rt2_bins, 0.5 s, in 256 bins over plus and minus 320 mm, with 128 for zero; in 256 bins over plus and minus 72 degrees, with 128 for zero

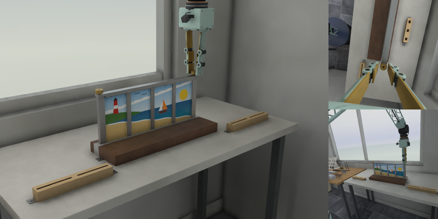R 885 -219 248, 0 0 -100, 100 3 0, 37. Base. Camera -198 885 567, 72 -62 -31, -65 -76 1

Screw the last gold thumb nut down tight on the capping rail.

0 128 128 128 128 128 169 223 128 128 128
